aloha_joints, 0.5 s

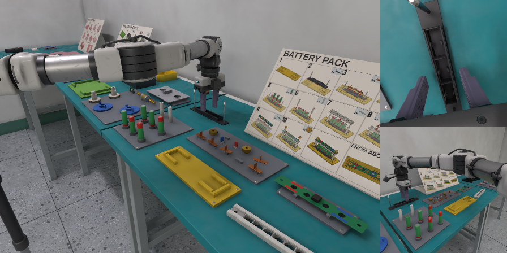R joints 17 93 -95 60 -84 87 -64, 883 148 37, 0 0 -100, 96 29 0, 48. Torso joints 585. Base. Camera 506 -689 409, 30 84 -45, 94 -34 -1
[0.293, 1.626, -1.666, 1.042, -1.472, 1.515, -1.118, 0.43, 0.585, 0.000, 0.000, 0.000]

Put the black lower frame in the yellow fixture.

[0.291, 1.593, -1.685, 1.039, -1.489, 1.482, -1.119, 0.43, 0.585, 0.000, 0.000, 0.000]
